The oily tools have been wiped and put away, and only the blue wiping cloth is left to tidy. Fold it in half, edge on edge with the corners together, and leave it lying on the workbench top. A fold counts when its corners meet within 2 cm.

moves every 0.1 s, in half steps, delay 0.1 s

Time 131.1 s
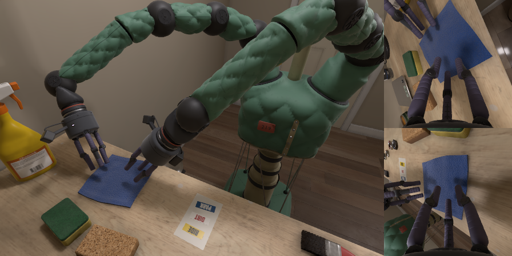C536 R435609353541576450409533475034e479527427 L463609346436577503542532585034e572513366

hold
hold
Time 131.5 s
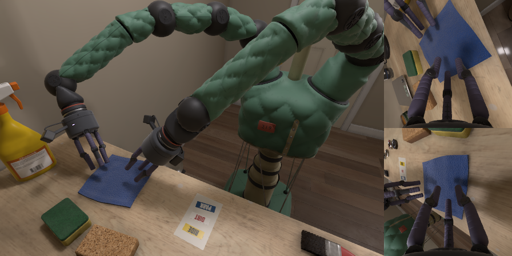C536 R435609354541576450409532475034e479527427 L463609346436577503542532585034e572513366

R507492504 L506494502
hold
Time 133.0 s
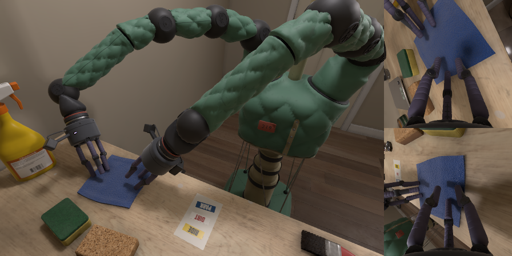C536 R434615352540576449408532476034e478532425 L462614343436576504543532584033e571519364

R501510506502500501490 L509510504498500499490
hold
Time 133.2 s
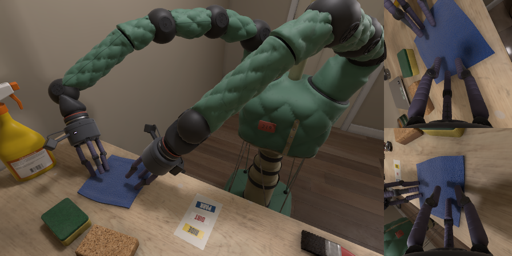C536 R434615352540576449408532476029e478532426 L463614343435576504543533584033e571519364

R503508502502500501490
R504506501500500500491 L505506503501502498490
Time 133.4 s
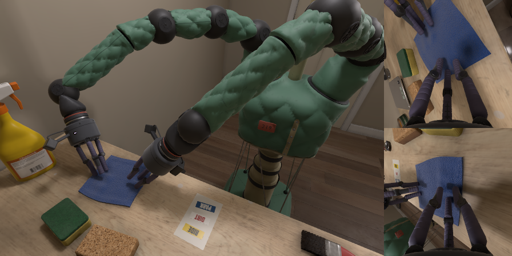C536 R434615352539576449408532477023e478532425 L463615343435576503543533584023e571519364

hold
hold
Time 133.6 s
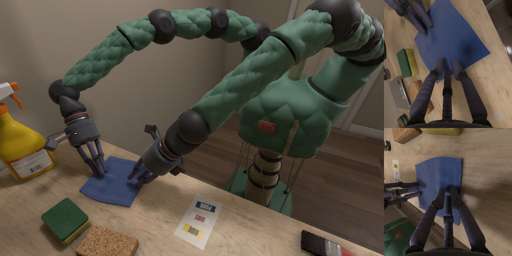C536 R434616352540576449408532477014e478533426 L463615343435576504544533584023e571519364

hold
hold
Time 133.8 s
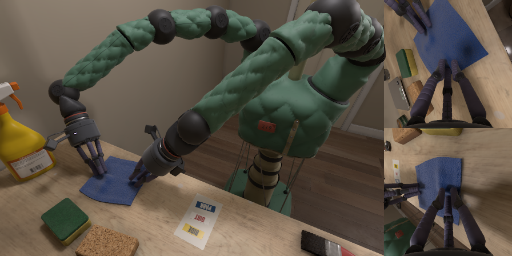C536 R434616352540576449408532477014e478533426 L463615343436576504544532584015e571519364

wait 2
R503504502502500501493 L508506503500500500493
R502506504502500501493 L508508503500500500493
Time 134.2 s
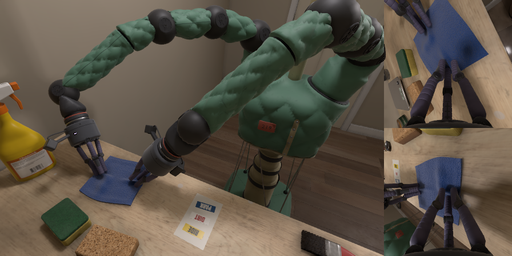C536 R434616352540576449408532477014e478533426 L463615343435576504544532584015e571519364

R502508504502500501493 L508508503500500500493
hold
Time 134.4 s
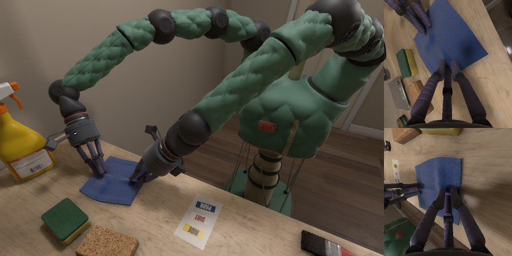C536 R434616353540576449408532477006e478533426 L463615343435576504543533584015e571519364

hold
L508506503499500497495
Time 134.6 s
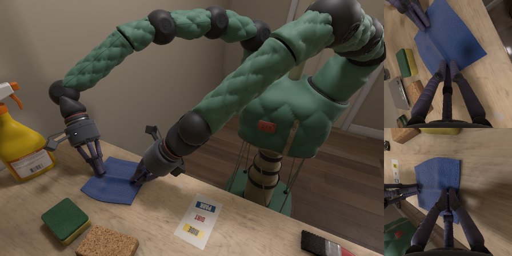C536 R434616352540576449408532477006e478533426 L463616343435576504543533584006e571519364

hold
hold
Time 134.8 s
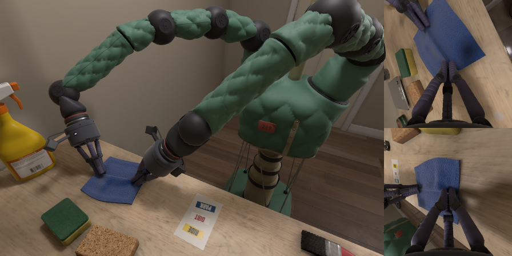C536 R434616352540576449408532477006e478533426 L463616343435576504544533584005e571519364

hold
R504484501 L504484501
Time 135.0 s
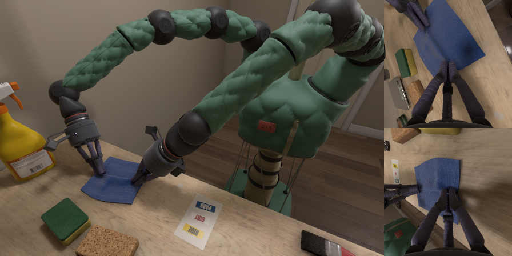C536 R434616352540576449408532477006e478533426 L463616343435576504543533584005e571519364

R504464498 L503464499501500498490
R504442491 L500442493
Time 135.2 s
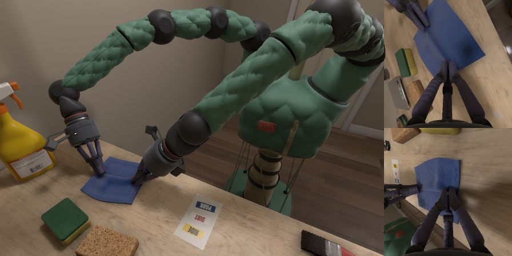C536 R434615352540577449408532477006e478531426 L463615343436577504544532584004e571518364

R501430484 L498428484
R501428477500498500500 L495428478
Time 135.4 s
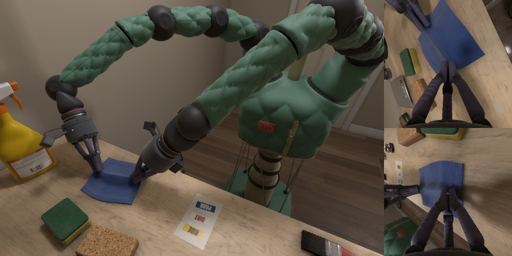C536 R434609351539577449408532477006e479528425 L463609342436577504544532584004e572515364

R495434471 L493434471
R495444468 L491446470
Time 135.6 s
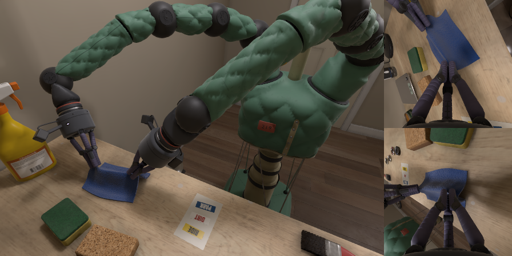C536 R433603349540577450408532476006e479527424 L462603340436577504544532584004e573513364

R494456472 L493456471
R499470483 L498470482
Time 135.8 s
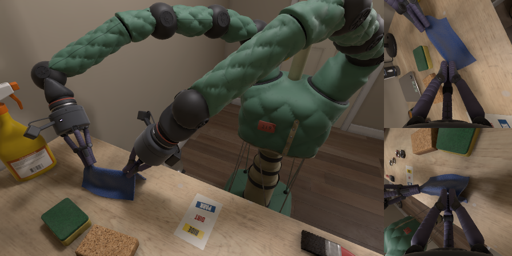C536 R432600346540577450408532476006e480529422 L461599337436577504544532584004e573513364

hold
hold
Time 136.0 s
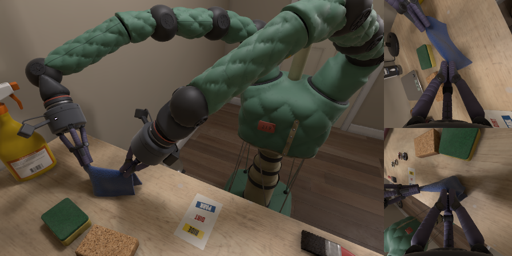C536 R432598345540577450408532476006e480529421 L461598336436577504544532584004e574513364

hold
hold
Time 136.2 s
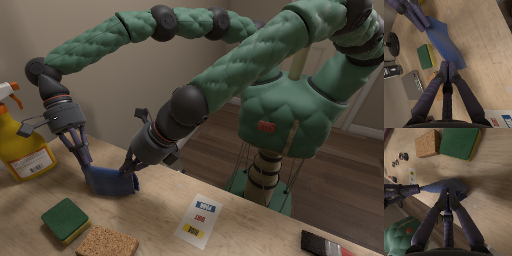C536 R432598345540577450408532476006e480529421 L461597336436577504544532584004e574513364

hold
hold
